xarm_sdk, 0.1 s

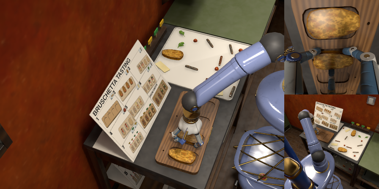R 419 382 37, 0 0 -100, 88 -47 0, 68, tips 0 -40 145, 35 21 144, -39 22 144. Base. Camera 186 1116 1309, 31 -54 -78, -90 -43 -7
arm.set_servo_cartesian([419.1, 381.8, 37.0, 179.9, -0.3, 62.0])
arm.set_gripper_position(405)
arm.move_thumb(0.0, -40.3, 145.1)
arm.move_index(34.6, 20.6, 144.4)
arm.move_middle(-39.0, 22.0, 144.4)
base.move(0.0, 0.0, 0.0)

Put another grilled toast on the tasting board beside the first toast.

arm.set_servo_cartesian([419.6, 381.0, 45.8, 179.9, -0.4, 61.9])
arm.set_gripper_position(426)
arm.move_thumb(0.0, -43.0, 146.7)
arm.move_index(36.6, 21.6, 147.0)
arm.move_middle(-40.5, 23.1, 147.1)
